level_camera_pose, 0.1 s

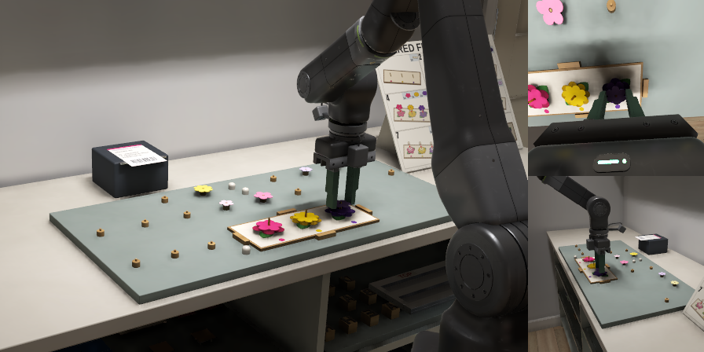R 171 544 1407, 0 100 0, 82 0 58, 34. Base. Camera 597, 2 34 94, 100 -5 0
R543636602500600500582500558034 B500500500

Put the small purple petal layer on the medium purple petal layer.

R543637602500600500581500558031
